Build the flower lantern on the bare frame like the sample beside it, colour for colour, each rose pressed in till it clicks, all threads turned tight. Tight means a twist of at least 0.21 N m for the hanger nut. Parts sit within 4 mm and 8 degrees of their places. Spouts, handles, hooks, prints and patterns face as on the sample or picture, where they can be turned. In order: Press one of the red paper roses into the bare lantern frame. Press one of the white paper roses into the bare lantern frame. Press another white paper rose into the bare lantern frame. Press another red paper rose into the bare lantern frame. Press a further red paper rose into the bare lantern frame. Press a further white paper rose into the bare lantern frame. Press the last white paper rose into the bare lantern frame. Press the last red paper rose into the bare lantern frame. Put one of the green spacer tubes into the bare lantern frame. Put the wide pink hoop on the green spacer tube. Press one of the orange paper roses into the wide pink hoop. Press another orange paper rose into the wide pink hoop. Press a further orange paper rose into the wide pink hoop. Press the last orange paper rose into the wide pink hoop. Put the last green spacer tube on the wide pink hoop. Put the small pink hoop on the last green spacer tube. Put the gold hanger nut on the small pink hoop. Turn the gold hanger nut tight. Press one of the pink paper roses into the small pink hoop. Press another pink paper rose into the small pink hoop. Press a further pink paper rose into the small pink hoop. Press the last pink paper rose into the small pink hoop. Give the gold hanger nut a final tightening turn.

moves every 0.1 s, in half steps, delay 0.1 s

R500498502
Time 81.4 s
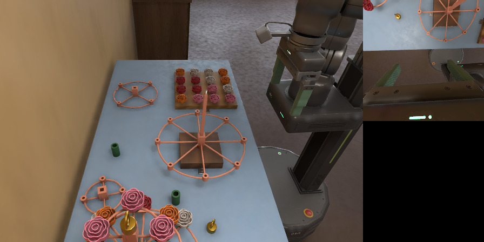C543 R562596374500600500491500600110e618510442

B501504499
B504515497
B509530494
B513544491
B516553490
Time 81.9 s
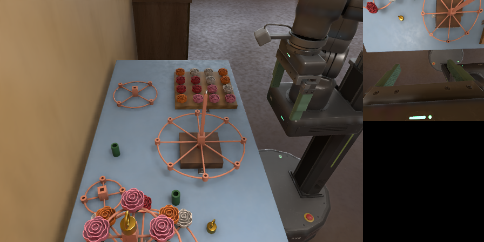C543 R559595367500600500492500600110e617510436

B517556489
B516554489
B514548490
B511538492
B508525495
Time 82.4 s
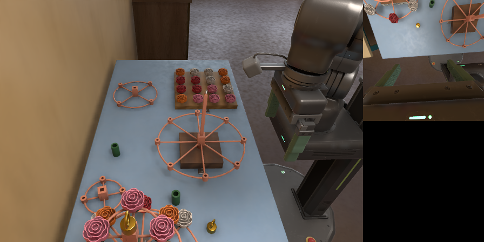C543 R549596341500600500496500600110e610510408

B503511498
hold
hold
hold
hold
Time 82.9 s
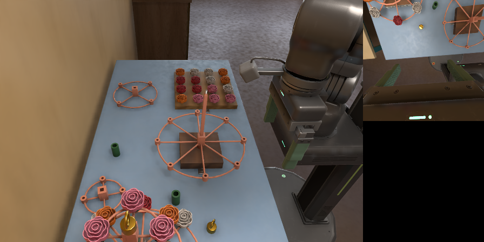C543 R548595338500600500497500600110e608510403

hold
hold
hold
R496508526500500500460
R492518553500498500460
R488526579500496500460
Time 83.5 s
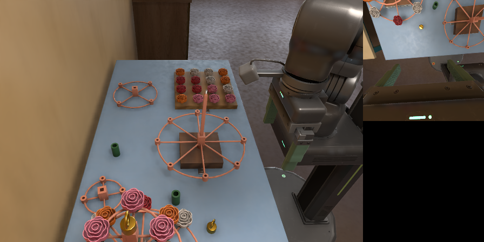C543 R547596339500600500496500600110e608510403

R485532592
R484536598500496500460
R485538600500496500472
R485538600500496500500
R483536601
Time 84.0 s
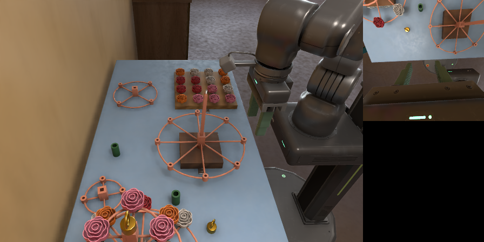C543 R543605362500600500493500600052e611508412

R483536601500496502500
R483536601500496502500
R485536600502496501500
R485538600502496500500
R483538601502496500500
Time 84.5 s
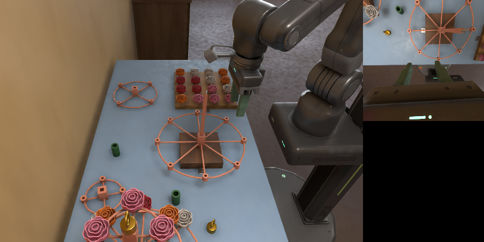C543 R538615389500600499490501599052e612508417

R483536601502496500500
R483536601500496502500
R482538599500496502500
R482538599502496500500
R483538601502496500500
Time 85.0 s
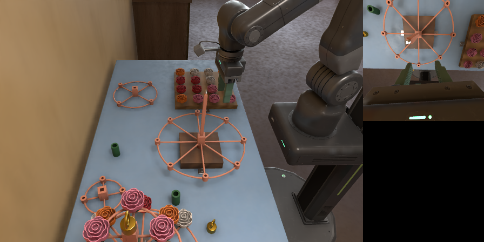C543 R534626416500600499486501599052e605508418

R483536601502496501500
R483536601502496501500
R480538599502496501500
R480538599502496500500
R483538601502496500500
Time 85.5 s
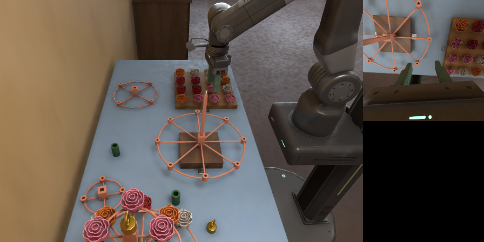C543 R529636442500600499482501598052e591511424

R483538601500496500500
R482538599500496502500
R480538599502496501500
R482540599502496500500
R484542596502496500500
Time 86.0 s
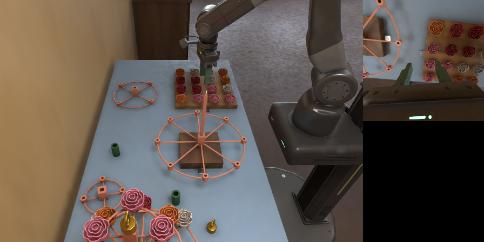C543 R524646469500600499478501598052e576518436

R485546592
R486548581502496501500
R490546560
R494538534
R497522513500498500500
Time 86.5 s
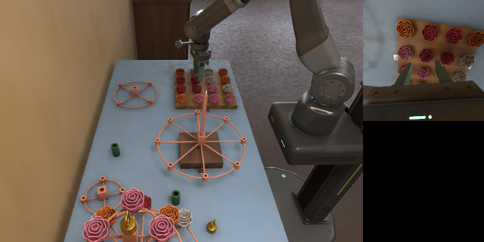C543 R520659491500600500475500597052e563528451

R500506502
hold
hold
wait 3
R503496497
hold
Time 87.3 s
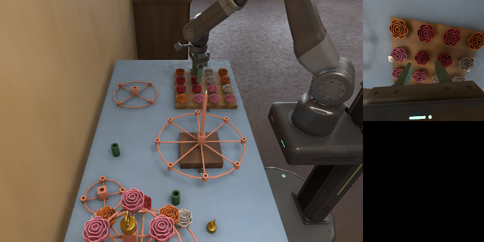C543 R520662493500600499474501597052e561531453

hold
hold
R503512497
R505528495502500501500
R505538495
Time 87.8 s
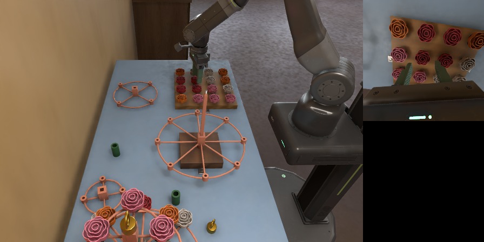C543 R520663493500600500474500597052e561531454

R505542495500502500497
R503540497
R501536498500500500500
R501528498
R501522498500500500497
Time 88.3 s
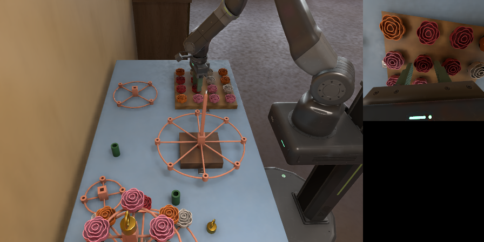C543 R521674493500600500475500597049e555536456

R502514500
R502508500500500500497
hold
R501498498502500501497
R501498498
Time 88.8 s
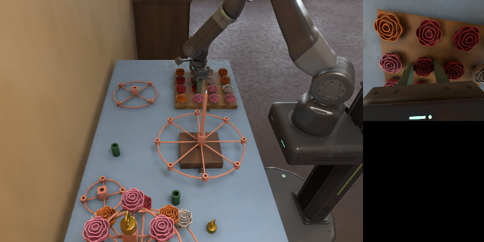C543 R521677493500600500475500597043e553539458

R501498498500500500500
R502498500500500500497
R502498500500500500500
hold
hold
hold
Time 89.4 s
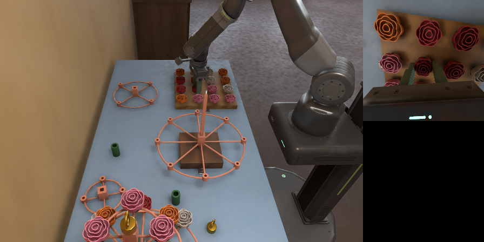C543 R521677493500600500475500597039e553539457

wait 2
R501494498
R501472498
R505446495
R512428474
R521426448
R529442421
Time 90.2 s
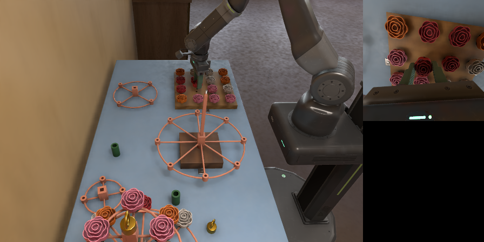C543 R521668491500600500475500597039e559532453

R535460405
R538472399
R540474398
R542478398
R541480396
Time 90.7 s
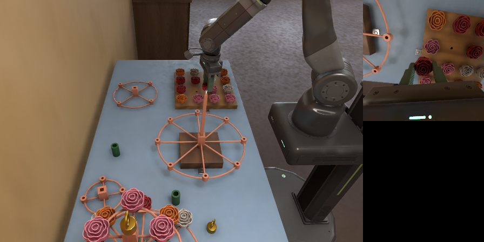C543 R530657467500600501475499597039e571520437

R539482396
R539480396
R539480396
R537480397
R530482394
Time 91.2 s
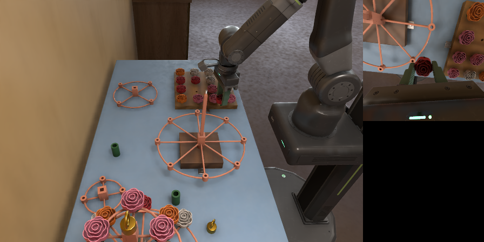C543 R541651439500600501475499597039e585513422

R524482392
R514480392
R503480392
R487480392
R473480393
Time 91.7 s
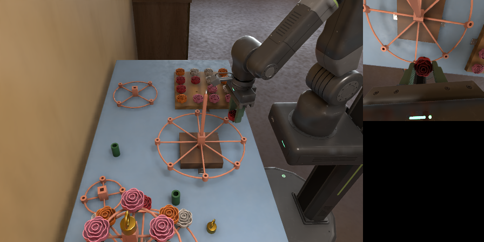C543 R546646411500600501475499597039e597510413

R455482398
R442484403
R431488409
R428494414
R430510420
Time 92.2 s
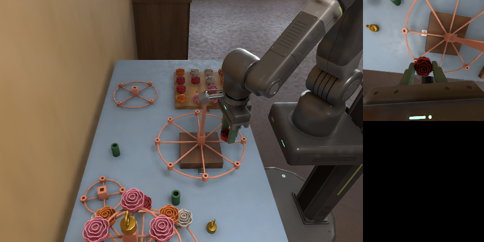C543 R535642384500600501475499597039e592513403

R436526429
R458538452
R480540476
R495524495
hold
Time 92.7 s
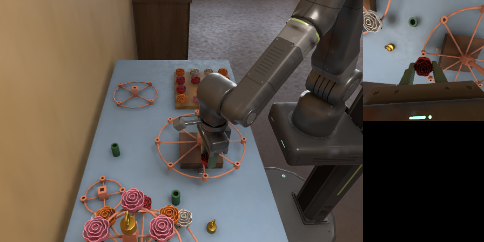C543 R521649368500600501475499597039e578521391

hold
hold
R500500502
hold
R500514502
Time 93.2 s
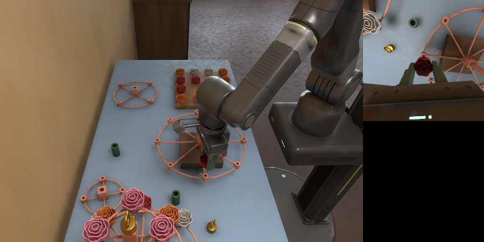C543 R521650368500600500475500597039e577522390

R503540503498500500500
R503554503
R500546502
R500532502500500500494
R502524501
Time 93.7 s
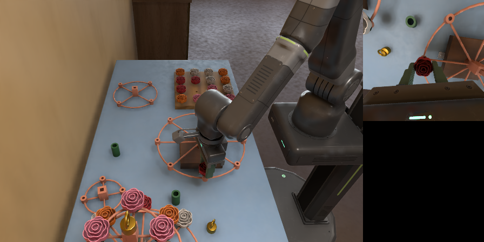C543 R521660368500600500475500597040e572526386

R502518501
R502512501
R500510502
R500514502
R500522502
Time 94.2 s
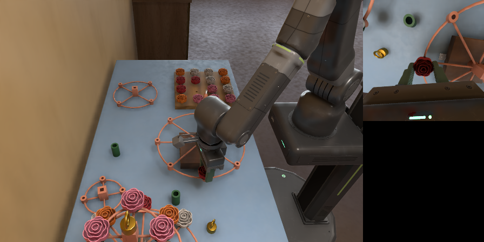C543 R521664369500600500475500597042e569528384

R500528502
R500530502
hold
R500532502
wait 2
R500516502
R500504502498500500510
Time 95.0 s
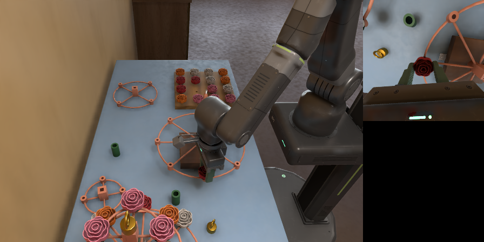C543 R521664369500600500475500597042e568529384

R500502502
hold
hold
hold
hold
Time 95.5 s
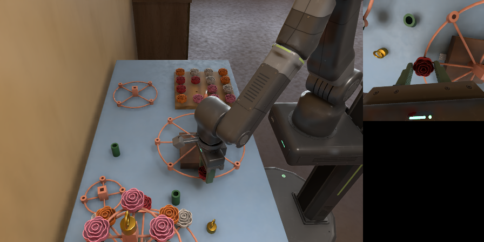C543 R521665369500600500475500597052e569528384

R502492501
R502470501
R507452504
R537462524
R568484546
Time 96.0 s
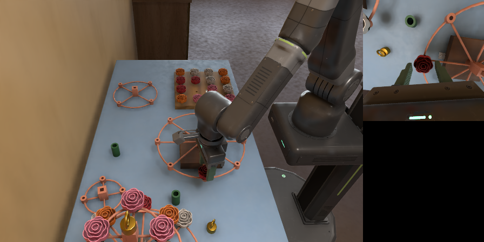C543 R521660369500600499475501597052e572525387

R584498560
R589502563
R586502568
R581502573
R573504581
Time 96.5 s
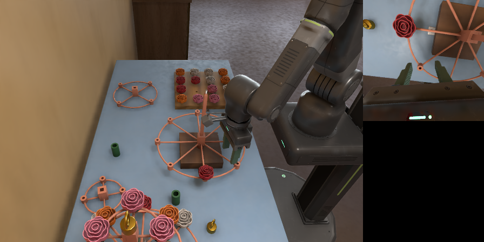C543 R542658384500600499475501597052e584517395

R566504587
R556504596
R544504601
R531506604
R521506606
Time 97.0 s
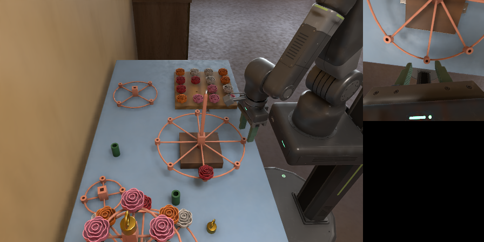C543 R558659408500600499475501597052e589513406

R509504609
R501504609
R495504610
R493504611
R491504611
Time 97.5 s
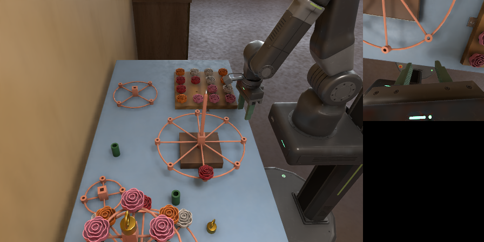C543 R560660436500600498475502597052e584514422

R491506611
R491506611
R491506611
R491506611
R491510609
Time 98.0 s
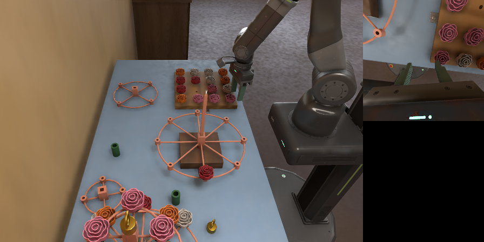C543 R558662465500600498475502597052e579517440

R490516607
R490522599
R495526573
R496528546
R497518521
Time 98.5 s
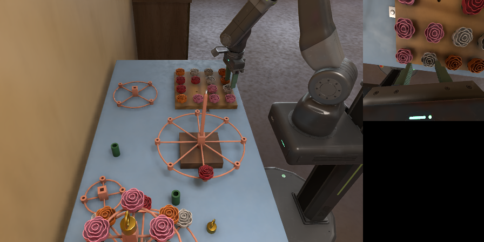C543 R556667491500600498475502597052e575524457

R497506507
hold
hold
R501516498502500500497
R503532495
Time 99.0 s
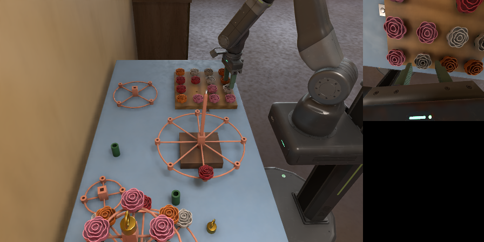C543 R556669494500600499475501597052e573526460

R501534496502500501500
R501526498502500501497
R501518498
R501510498500500500497
hold
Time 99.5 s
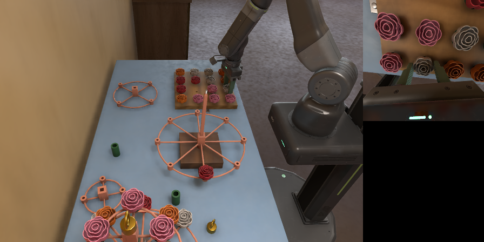C543 R556677494500600501475499597044e567531464

R501500498500500500497
hold
hold
R500500498500500500497
hold
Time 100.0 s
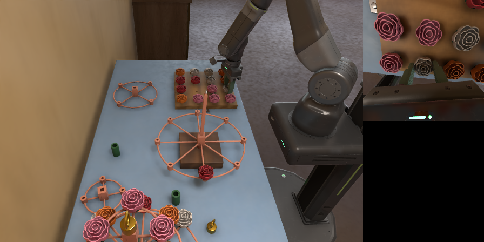C543 R556677494500600500475500597040e567531464

hold
R502500500
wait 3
R501494498
R501472498
R499444496
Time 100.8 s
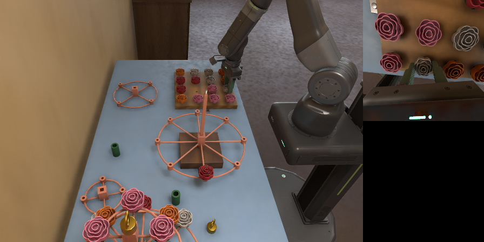C543 R556676494500600500475500597039e567531464

R490422484
R476414469
R459426448
R442446429
R434462419
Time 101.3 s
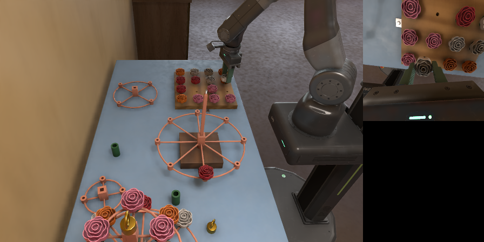C543 R549657486500600501475499597039e578520450

R433472415
R430480414
R430484414498500500500
R430486414
R430486414
